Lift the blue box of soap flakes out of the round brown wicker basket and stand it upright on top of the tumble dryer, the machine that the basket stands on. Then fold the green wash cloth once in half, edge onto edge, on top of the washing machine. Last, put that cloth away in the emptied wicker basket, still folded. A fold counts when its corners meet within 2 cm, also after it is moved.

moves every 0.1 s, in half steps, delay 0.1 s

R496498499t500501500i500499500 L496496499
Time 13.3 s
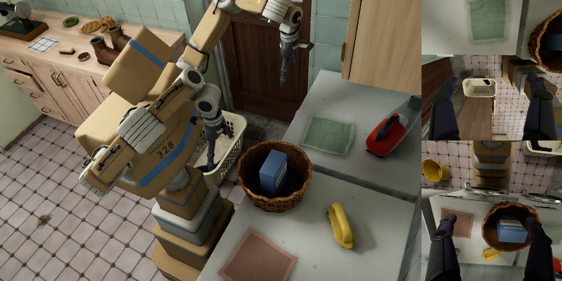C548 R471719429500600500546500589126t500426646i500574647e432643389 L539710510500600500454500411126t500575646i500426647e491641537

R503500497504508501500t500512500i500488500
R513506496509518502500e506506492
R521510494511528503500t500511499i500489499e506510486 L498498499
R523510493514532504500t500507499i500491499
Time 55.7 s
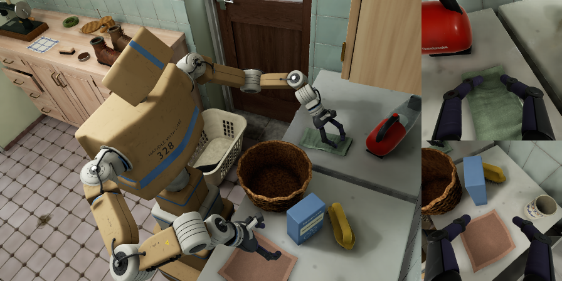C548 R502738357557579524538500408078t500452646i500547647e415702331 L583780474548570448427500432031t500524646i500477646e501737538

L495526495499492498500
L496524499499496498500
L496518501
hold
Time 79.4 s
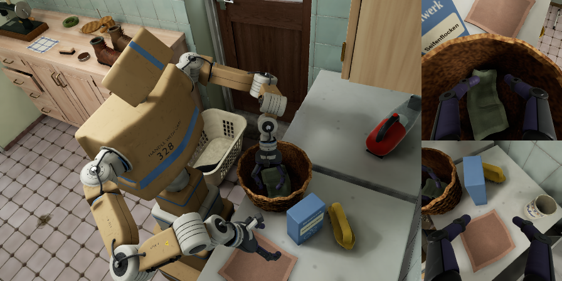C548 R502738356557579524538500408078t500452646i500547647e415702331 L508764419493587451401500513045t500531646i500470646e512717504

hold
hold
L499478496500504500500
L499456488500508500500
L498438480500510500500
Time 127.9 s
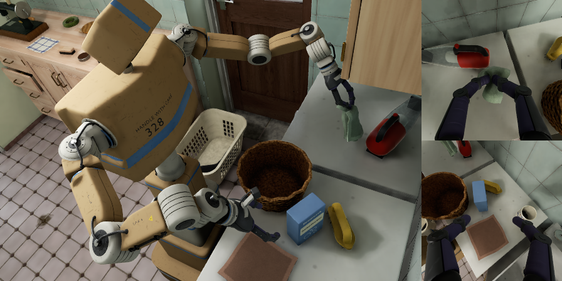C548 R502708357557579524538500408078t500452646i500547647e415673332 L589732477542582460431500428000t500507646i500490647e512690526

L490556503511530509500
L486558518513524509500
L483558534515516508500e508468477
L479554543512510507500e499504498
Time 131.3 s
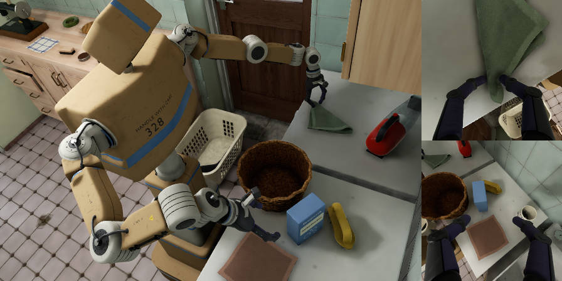C548 R502708357557579524538500408078t500452646i500547647e415673332 L574782538511597479412500452033t500527646i500477647e507697538

Lt500503500i500494500
hold
hold
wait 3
L495484497e495512495
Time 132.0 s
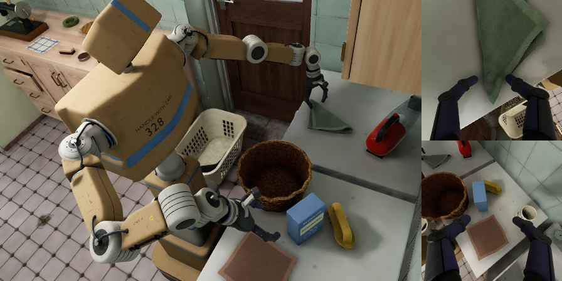C548 R502708357557579524538500408078t500452646i500547647e415673332 L574782538511597479412500452050t500534646i500467647e507697538

L495468497e486530494
L492448494499498498500e478544489
L489428491497492497500e476546482
L485426485495482495500e477544469
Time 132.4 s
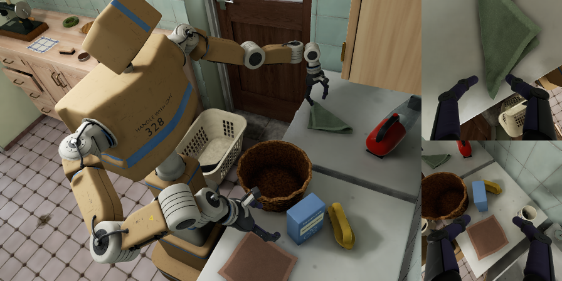C548 R502708357557579524538500408078t500452646i500547647e415673332 L574775537512597480413501451050t500534646i500467647e504703537

L486440479489474491500e477546455
L484458473487468489500
L484466471487466489500
L485466469487466489500
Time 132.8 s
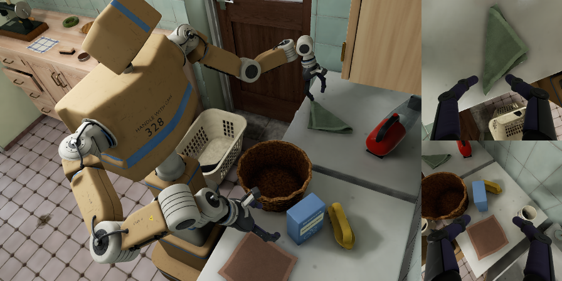C548 R502708357557579524538500408078t500452646i500547647e415673332 L572764533523594476424502435050t500534646i500467647e498713528

L484466471486466487500
L484468473488464487500
L486468473489464489500
L487468470490464488500
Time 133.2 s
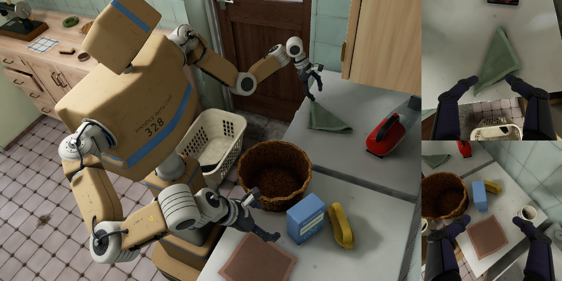C548 R502708357557579524538500408078t500452646i500547647e415673332 L570758527538589476444502417050t500534646i500467647e492719514

L489472470493464490500
L489476470497464488500
L492478471499462490500
L492478471499462490500
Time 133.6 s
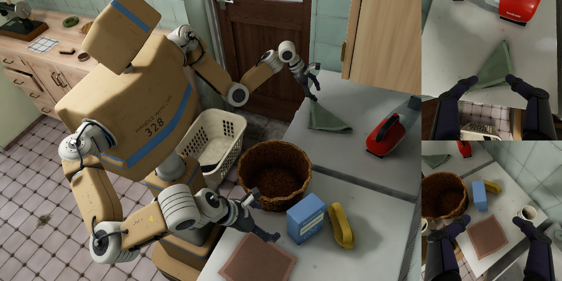C548 R502708356557579524538500408078t500452646i500547647e415673332 L568752521550585484467502405050t500534646i500467647e484725507

L491478469499462490500
L492478471499462490500
L494480471497464490500
L493480467497464490500
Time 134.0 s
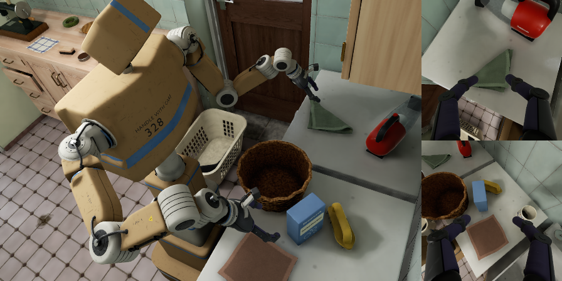C548 R502708356557579524538500408078t500452646i500547647e415673332 L567748515558581500495503400050t500534646i500467647e474731517

L493480467497464490500
L493482469497464490500
L493480469497464490500
L492484473498468492500
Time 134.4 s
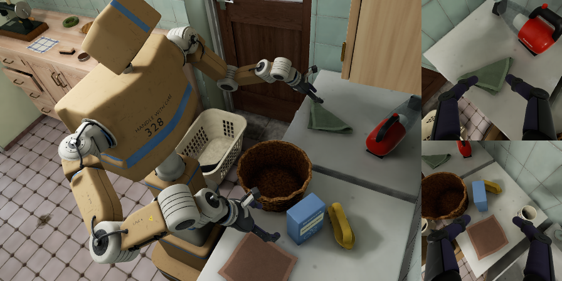C548 R502708356557579524538500408078t500452646i500547647e415673332 L567744509562577515522502402050t500534646i500467647e478727536

L494486479498472494500
L496488487499482496500
L496492493499492498500
hold
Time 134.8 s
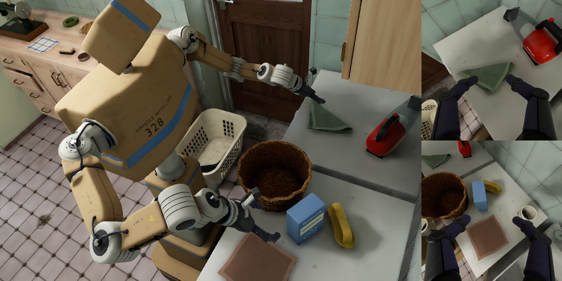C548 R502708356557579524538500408078t500452646i500547647e415673332 L566742506562574526539500408050t500534646i500467647e487720540

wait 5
L498498501
hold
hold
hold
R496500501 L499500502
R496510501e502510501 L499510502e504510499
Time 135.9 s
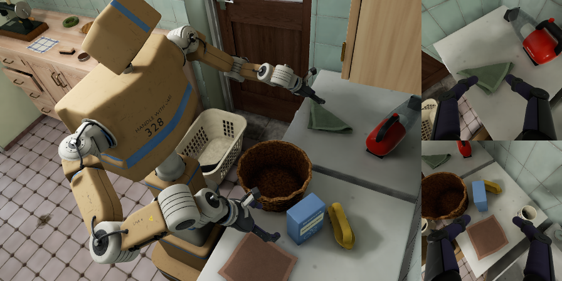C548 R502708356557579524538500408078t500452646i500547647e415673332 L566742505562575526539500408050t500534646i500467647e487720540

R496526501e502526501 L498524501e507522502
R498540501e502540501 L498538501e507534502
R498550501e502548501 L498550501e505538505
R496550501e502548501 L498550501e505540503
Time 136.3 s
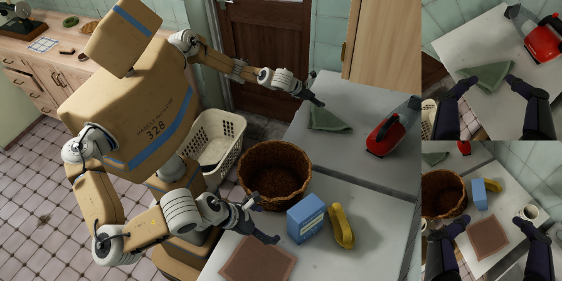C548 R502713356557579524538500408078t500452646i500547647e415678332 L566747505562575526539500408050t500534646i500467647e488724540

R496544501e502546501 L498544501e504538501
R496538501e504540501 L496538501e506538498
R497536503e504540501 L496536501e506538498
R499536502e504540501 L498536501e506540498
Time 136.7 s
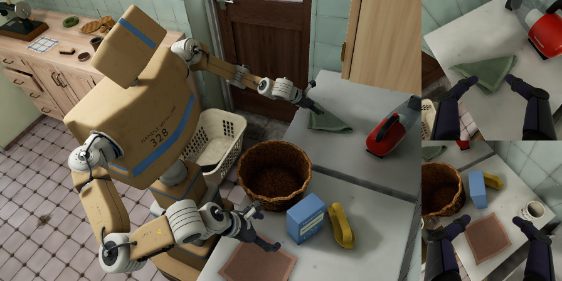C548 R502724356557579524538500408078t500452646i500547647e415688332 L566758505562575526539500408050t500534646i500467647e489732542

R498540501e504542501 L498538501e505540496
R498540501e504542501 L498540501e506540498
R496542501e504544501 L498542501e506540498
R496538501e504542501 L498540501e506540498
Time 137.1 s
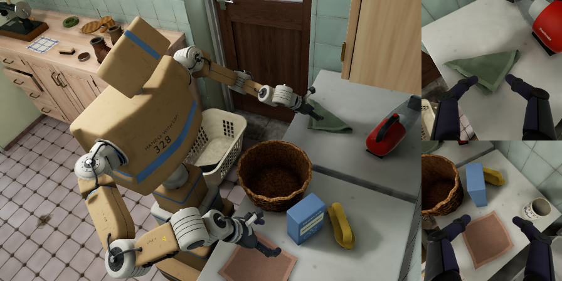C548 R502733356557579524538500408078t500452646i500547647e415696332 L566767505562575526539500408050t500534646i500467647e489740542

R496534501e504538501 L498534501e508538498
R498524501e506530500 L498522501e510534497
Re507516502 L498508501e510518497
hold
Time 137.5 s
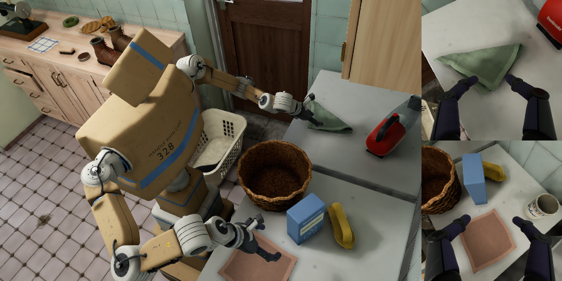C548 R502740356557579524538500408078t500452646i500547647e415704331 L566774505562574526539500408050t500534646i500467647e491748542

hold
hold
hold
L498514501500498500500
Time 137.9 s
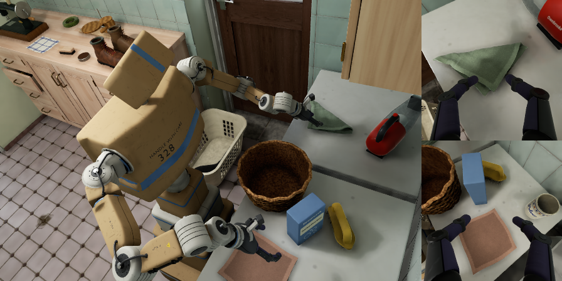C548 R502740356557579524538500408078t500452646i500547647e415705331 L566774505562574526539500408050t500534646i500467647e491748542

L499528502
L499536502500496500500
L499536502500496500500
L498532501
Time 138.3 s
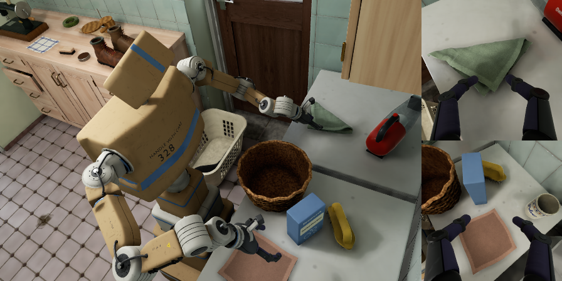C548 R502740356557579524538500408078t500452646i500547647e415705332 L566781506561575527541500409050t500534646i500467647e490749542

L496526501
L496514501
hold
hold
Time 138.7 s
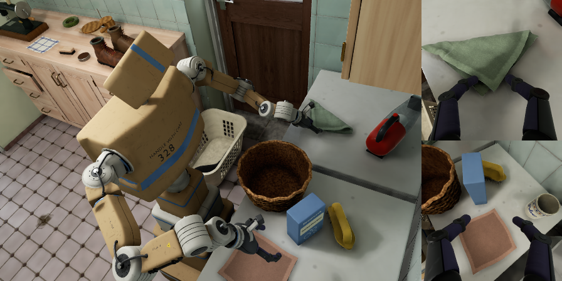C548 R502740356557579524538500408078t500452646i500547647e415705332 L566786506561575527541500409050t500534646i500467647e489751542

hold
Lt500495500i500505500
hold
Lt500495500i500505500
Lt500495500i500506500
Lt500495500i500506500
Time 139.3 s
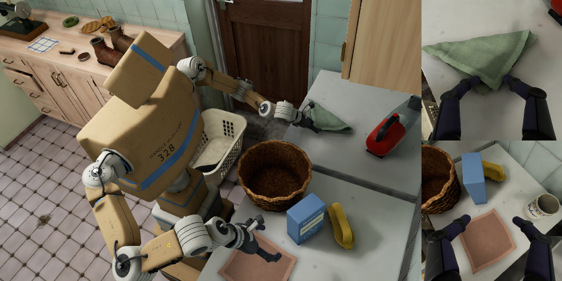C548 R502740356557579524538500408078t500452646i500547647e415705332 L566786506561575527541500409041t500529646i500471647e489751542

Lt500495500i500506500
Lt500494500i500506500
Lt500494500i500506500
Lt500494500i500506500
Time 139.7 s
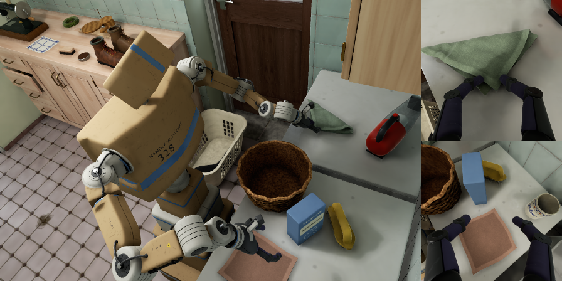C548 R502740356557579524538500408078t500452646i500547647e415705332 L566786506561575527541500409028t500522646i500478647e489751542

Lt500494500i500506500
Lt500494500i500506500
Lt500494500i500506500
Lt500494500i500506500
